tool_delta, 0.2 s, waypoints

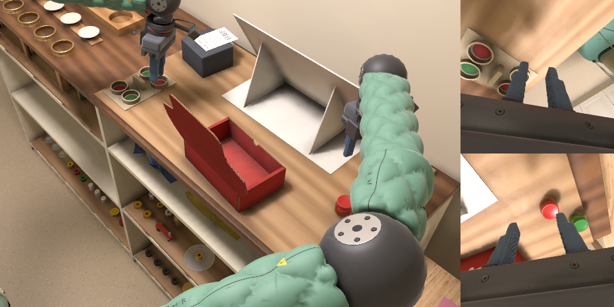R 284 794 741, -5 99 -10, 46 -6 -89, 53. L -182 806 1053, -14 98 -11, -28 -15 -95, 26. Base. Camera 939, 1 72 69, 100 -1 0

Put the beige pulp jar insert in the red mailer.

R569500514501516506504 L449461520509505532500 B500500500
